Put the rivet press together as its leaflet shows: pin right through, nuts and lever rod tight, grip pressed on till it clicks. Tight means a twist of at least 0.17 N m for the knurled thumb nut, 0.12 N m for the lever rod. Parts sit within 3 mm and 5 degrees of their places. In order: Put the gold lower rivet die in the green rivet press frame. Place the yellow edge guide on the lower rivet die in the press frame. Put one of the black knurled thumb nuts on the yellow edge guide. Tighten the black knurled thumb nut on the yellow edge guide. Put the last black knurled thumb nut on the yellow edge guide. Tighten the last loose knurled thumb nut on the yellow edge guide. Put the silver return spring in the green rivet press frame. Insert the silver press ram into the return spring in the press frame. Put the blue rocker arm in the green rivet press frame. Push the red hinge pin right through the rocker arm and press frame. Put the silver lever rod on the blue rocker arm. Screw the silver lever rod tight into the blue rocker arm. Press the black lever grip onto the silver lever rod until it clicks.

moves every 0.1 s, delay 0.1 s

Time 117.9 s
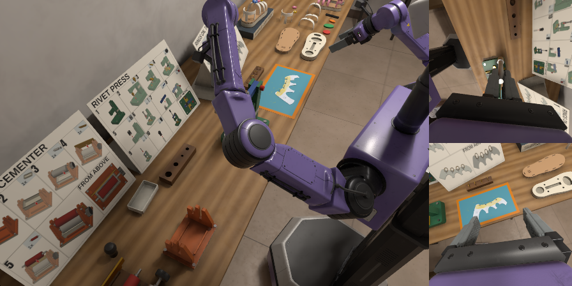C548 R622665529446574540559500581094e718673489 L508643440499600500436500577013e521624364

L548475536501504500500
L547480534500503500500
L543486531500503500500
L531499522
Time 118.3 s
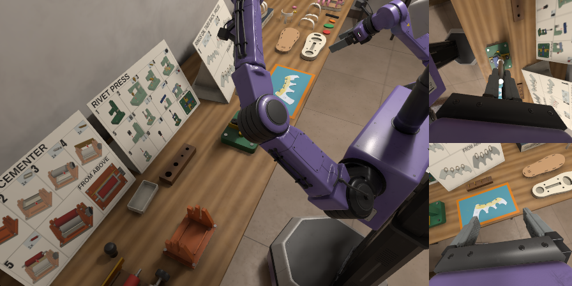C548 R622665529446574540559500581094e718673489 L525636452499600500439500579013e530617376

L519510514
L508513505
hold
hold
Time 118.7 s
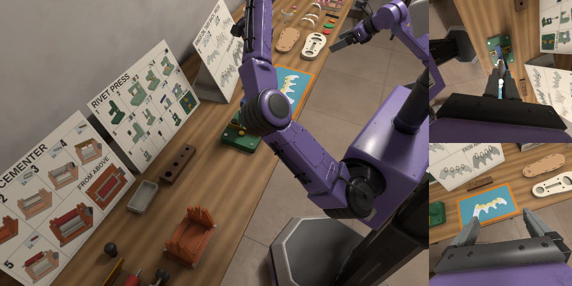C548 R622665529446574540559500581094e718673489 L529639455499600500440499580013e529619379

L501499500
hold
hold
L500501500500501499500
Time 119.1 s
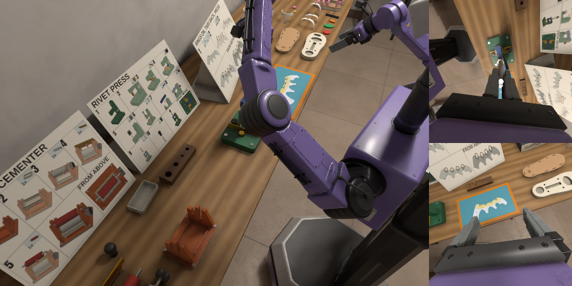C548 R622665529446574540559500581094e718673489 L530639455499600500440499580013e530619379

L500502500
L500503500
L500503500
L500504499
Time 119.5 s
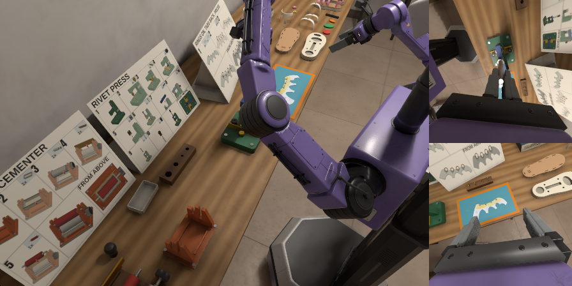C548 R622665529446574540559500581094e718673489 L530640455500600500441500580013e529620379

L500505499
L500505500
L500505500
hold
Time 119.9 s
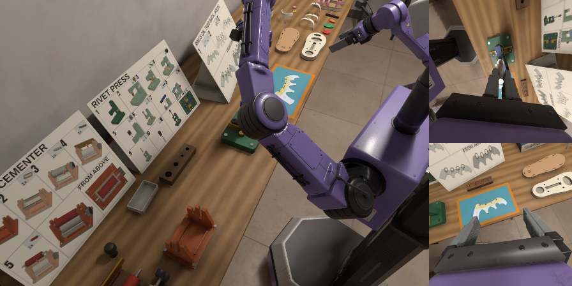C548 R622665529446574540559500581094e718673489 L530641455500600500441500580013e528621379

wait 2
L500502500
hold
L500502500500503499500
L500502500500523500500
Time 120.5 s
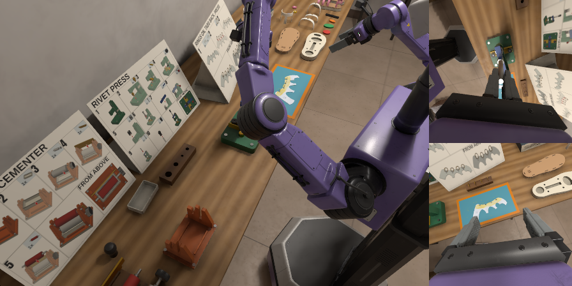C548 R622665529446574540559500581094e718673489 L530641455500600501441499581013e528621378

L499502500500545500500
L499502501500562500500
L499502501500568500500
L500502500500569500500
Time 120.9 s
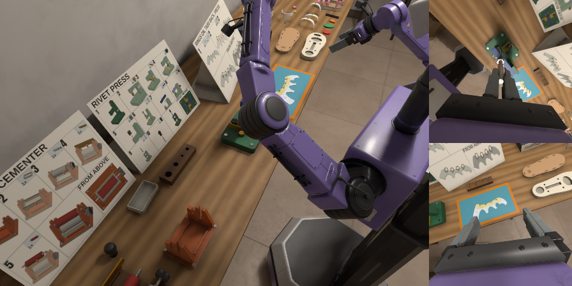C548 R622665529446574540559500581094e718673489 L530641455500600500498500600013e529619378

L500502500500569500500
L500502500500570500500
L500502501500570500500
L500502501500570500500
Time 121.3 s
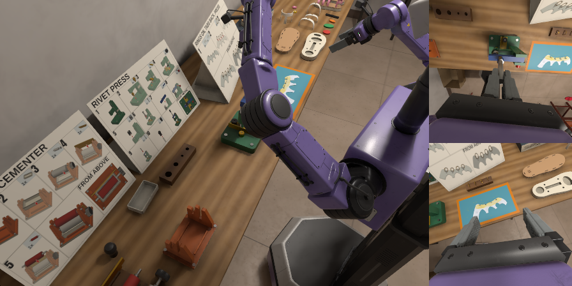C548 R622665529446574540559500581094e718673489 L530642455500600500572499569013e530617377

L500502501500570500500
L500502501500570500500
L500502501500570500500
L500502501500570500500
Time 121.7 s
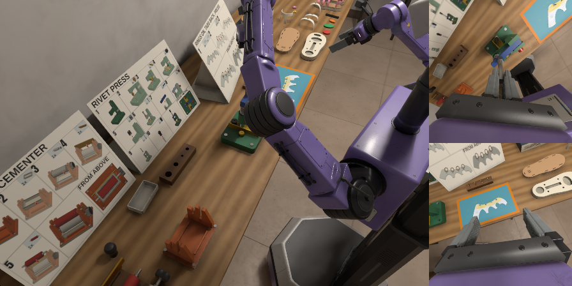C548 R622665529446574540559500581094e718673489 L530642455500600500600500494013e531615376

L500502501500570500500
L500502501500570500500
L500502501500570500500
L500502501500570500500
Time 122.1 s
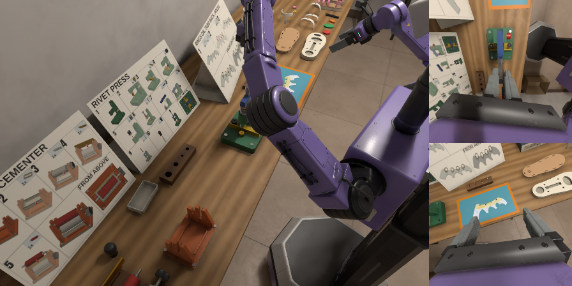C548 R622665529446574540559500581094e718673489 L529642455500600500563500422013e533614376

L500502500500570500500
L500502500500570500500
L500502500500566500500
L500502501499547500500
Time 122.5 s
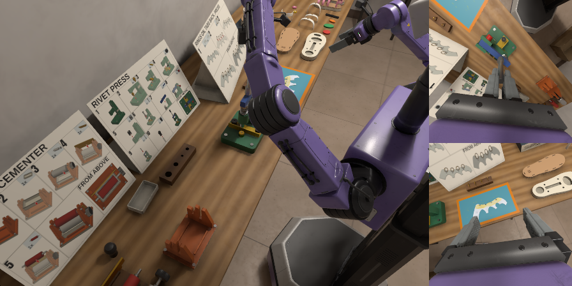C548 R622665529446574540559500581094e718673489 L529642455500600501486501401013e533613375

hold
L500502500500508500500
hold
hold
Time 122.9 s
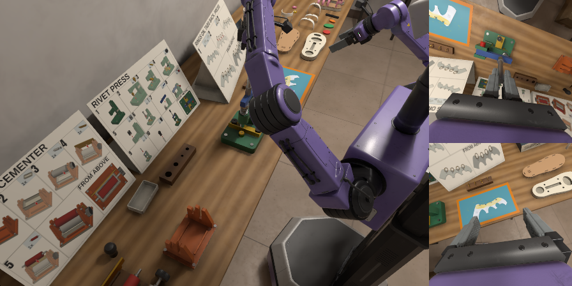C548 R622665529446574540559500581094e718673489 L529642455500600501465501406013e533613375

hold
L500504500499478500514
L500505500499455500509
L500505501499438499500e494507502
L500502500500433500500
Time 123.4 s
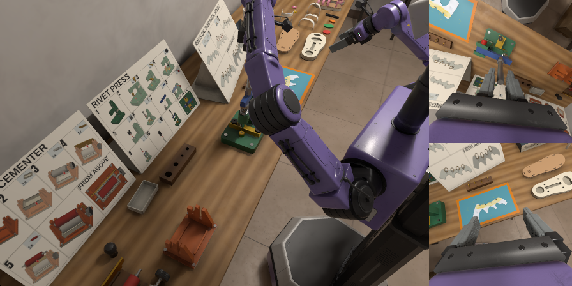C548 R622665529446574540559500581094e718673489 L530643455500600500495500400022e533614376

L500500500500433500500
L500500499500432500500
L500500500500433500500
L500500500500433500500
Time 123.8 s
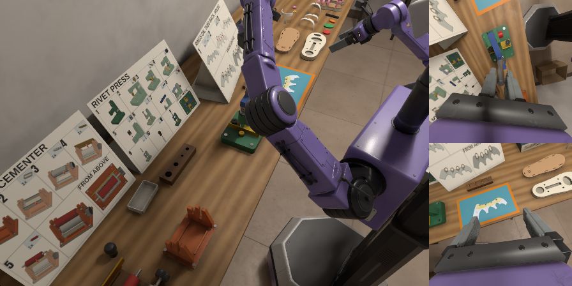C548 R622665529446574540559500581094e718673488 L530643455500600500569500428022e531615376

L500500500500433500500
L500500500500432500500
L500500500500432500500
L500500500500432500500
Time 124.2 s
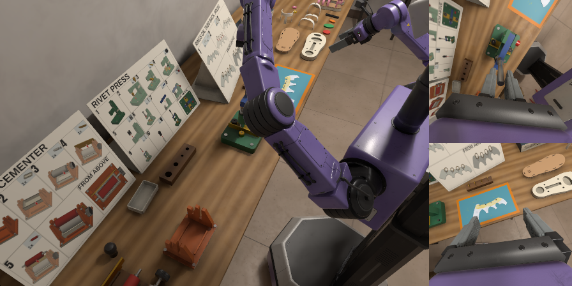C548 R622665529446574540559500581094e718673488 L530643455501600500600499500022e530616376

L500500500500433500500
L500500500500433500500
L500500500500433500500
L500500500500432500500e495508502
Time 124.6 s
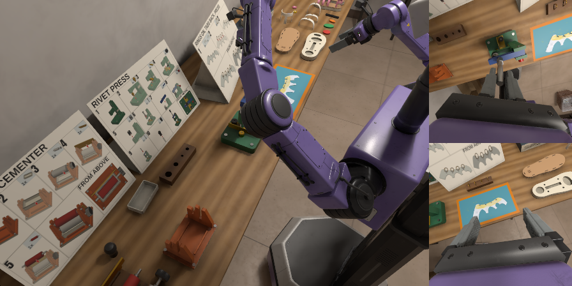C548 R622665529446574540559500581094e718673488 L530643455500600500569499572022e529618377

L500500500500432500500
L500501499500432500500
L500500500500433500500
L500500500500433500500
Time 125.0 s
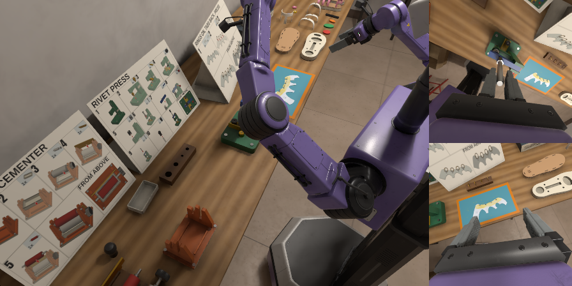C548 R622665529446574540559500581094e718673489 L530643455500600501495499600022e528620377

L500500500500433499500
L500500500500433499500
L500500499500433499500
L500500499500432500500
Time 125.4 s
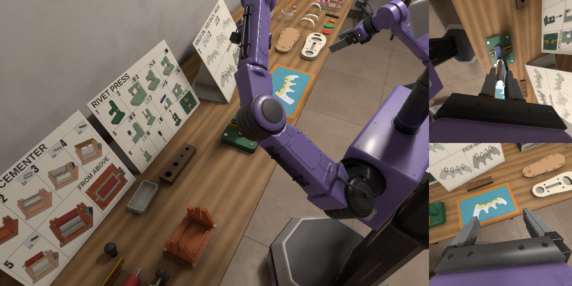C548 R622665529446574540559500581094e718673489 L529643455500600501425499566022e527623378

L500500500499432500500
L500500500499433500500
L500500500500433499500
L500500500500437500500
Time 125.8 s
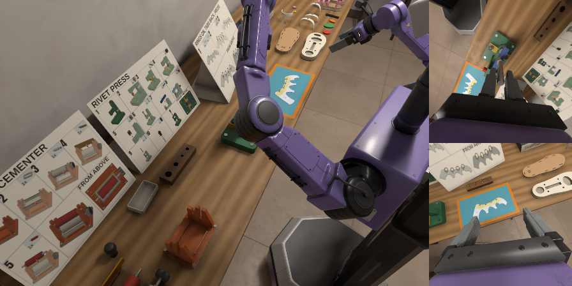C548 R622665529446574540559500581094e718673489 L530643455500600500400500491022e526625380

L500501499500455500500
L500500500500476500500
hold
L500500500
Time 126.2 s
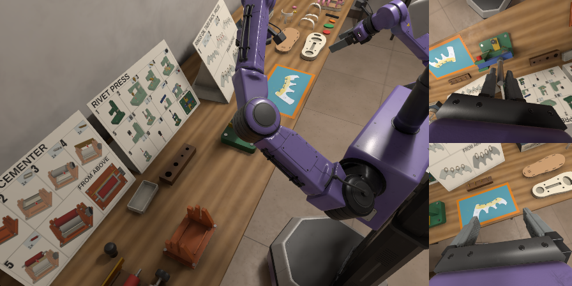C548 R622665529446574540559500581094e718673489 L530643455500600500417500444022e525626381

hold
L500500499500504500484
L500499499500523500500
L500498499500545500500
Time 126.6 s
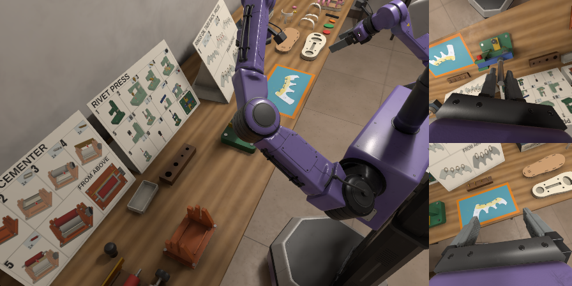C548 R622665529446574540559500581094e718673489 L529643455500600500416500446014e525626380

L500497499500561500500
L500497499500566500500
L500497499500567500500
L501498499500567500500
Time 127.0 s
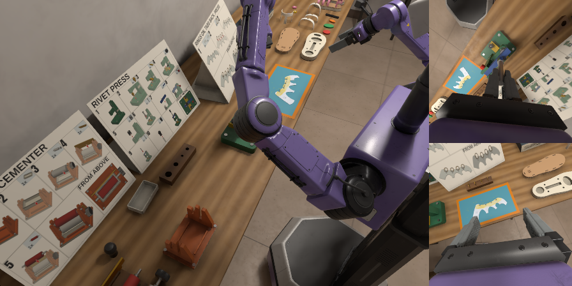C548 R622665529446574540559500581094e718673489 L529643455500600500401500513014e526623379

L501498499500568500500
L501498499501568500500
L500498499501568500500
L500498499501567500500
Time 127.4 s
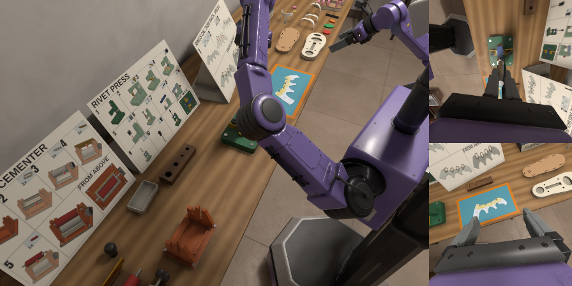C548 R622665529446574540559500581094e718673489 L529643455501600500441500581014e527621377

L500497499500567501500
L501497500500567501500
L501498500500567501500
L501498499500568500500
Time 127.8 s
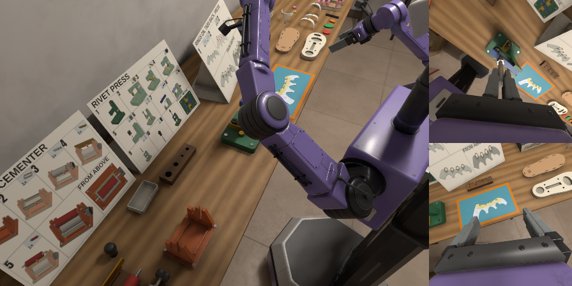C548 R622665529446574540559500581094e718673489 L529643455500600500517500599014e529618377

L500498499501568500500
L500498499500568500500
L500498499501567500500
L501498499500567500500
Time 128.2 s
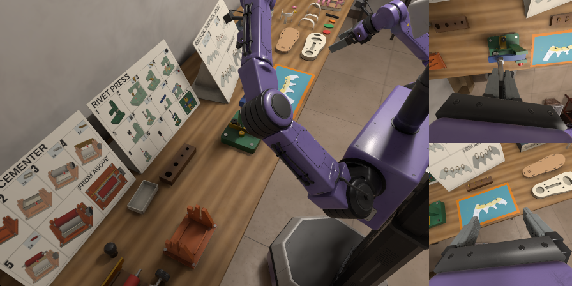C548 R622665529446574540559500581094e718673489 L529643455500600500583500555014e530616376

L501498499500567500500
L501498500500567500500
L501498500500568500500
L500498500500568500500
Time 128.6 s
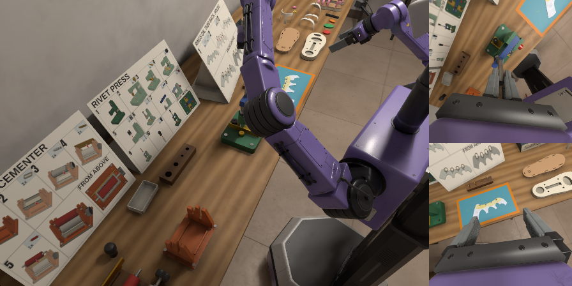C548 R622665529446574540559500581094e718673489 L529643455500600500598500479014e532615376

L500498499500568500500
L501498499500567500500
L501498499500567500500
L501498500500567500500
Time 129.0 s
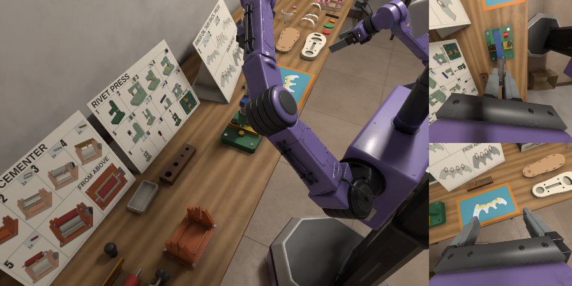C548 R622665529446574540559500581094e718673489 L529643455500600500552500414014e532614375

L501498500500568499500
L501498500500564499500
L500498499501545500500
L500498499501524500500
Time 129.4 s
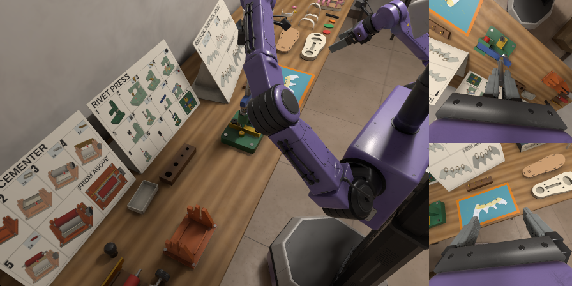C548 R622665529446574540559500581094e718673489 L529643455500600500476500403014e533613375

hold
hold
hold
hold
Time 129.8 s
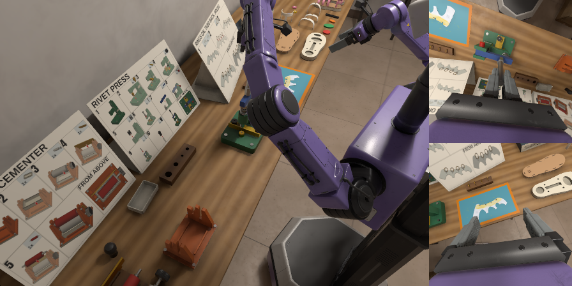C548 R622665529446574540559500581094e718673489 L529643455500600500464500407014e533613375

hold
L501496499
hold
L501496499
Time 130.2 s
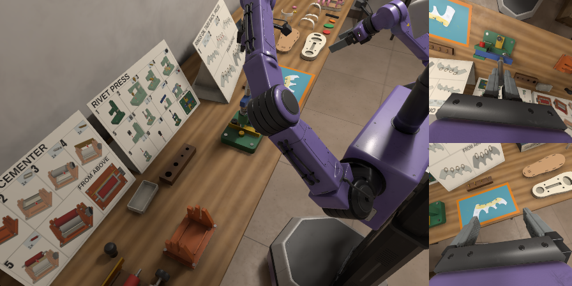C548 R622665529446574540559500581094e718673489 L529643455500600500464500407014e533613375

hold
hold
L501496499500475500514
L501495499500451500509
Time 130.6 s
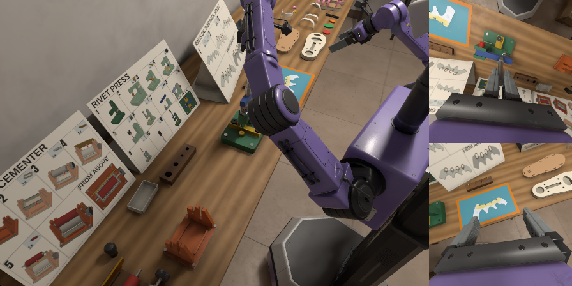C548 R622665529446574540559500581094e718673489 L529643455500600500465500406016e533613375

L501497499500434500500
L501500500500430499500
L500501500500429500500
L500501500500429500500e496506501
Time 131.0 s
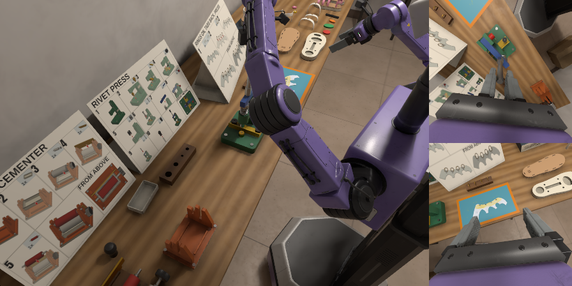C548 R622665529446574540559500581094e718673488 L530642455500600500539500408023e533613375

L500500500500429500500
L500500500500429500500
L499500500500429500500
L500500500500429500500
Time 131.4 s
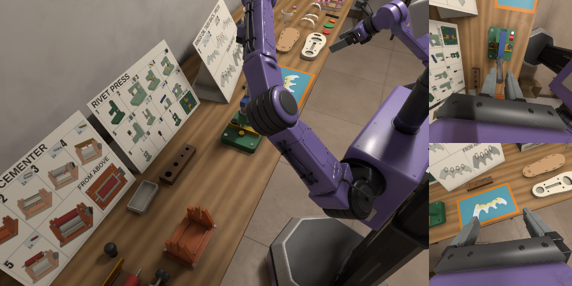C548 R622665529446574540559500581094e718673489 L530642455500600500595500468023e532615376

L500500499500429500500
L500500499500429500500
L500500500500429500500
L500500500500429500500
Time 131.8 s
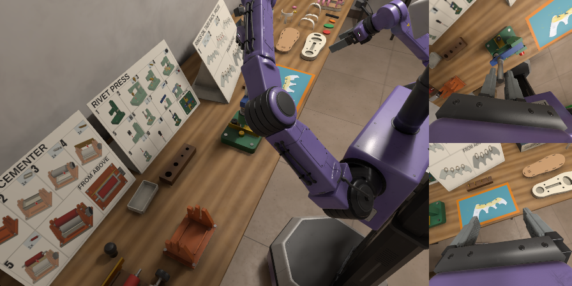C548 R622665529446574540559500581094e718673489 L530642455500600500586500550023e531616376

L500500500500429500500
L500500500500430500500
L500500500500430500500
L500500500500429500500
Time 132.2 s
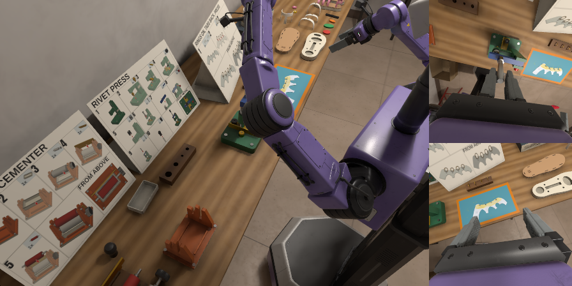C548 R622665529446574540559500581094e718673489 L530642455500600500520500598023e530617377

L500500500500429500500
L500500500500429499500e494509503
L501500499500429499500
L500500499500429499500
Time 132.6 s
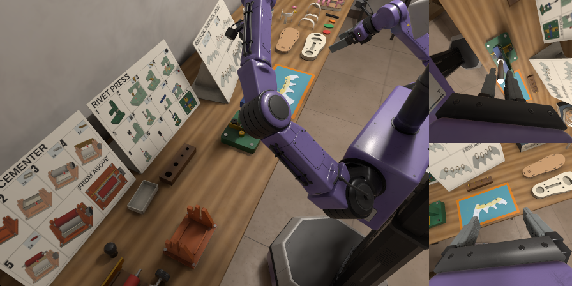C548 R622665529446574540559500581094e718673489 L530642455500600500439500579023e528620377

L500500500499429500500
L500500500499429500500
L500500500500429500500
L500500500500433500500
